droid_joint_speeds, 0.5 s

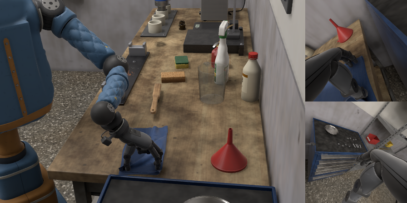R joints 98 28 -59 119 71 -115 79, 431 -100 400, 0 0 -100, 100 0 0, 96, tips 17 -13 122, 29 106 124, 6 107 125, -18 107 121. L joints 53 27 -62 79 19 -99 102, 573 275 17, -1 0 -100, -46 -89 1, 75, tips 17 -2 124, 28 -94 124, 6 -93 124, -13 -40 67. Torso joints 464. Camera 1445 -249 781, -74 49 -47, 57 82 -5

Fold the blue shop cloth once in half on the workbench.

[0.00, 0.00, 0.00, 0.00, 0.00, 0.00, 0.00, 0.00, 0.000, 0.000, 0.000, 0.000, 0.000, 0.000, 0.000, 0.000, 0.000, 0.000, 0.000, 0.000, -0.01, -0.01, 0.00, 0.02, -0.01, -0.02, 0.02, 0.04, 0.000, 0.011, -0.002, 0.000, -0.003, 0.001, 0.000, -0.018, -0.001, 0.000, 0.000, 0.000, 0.000]
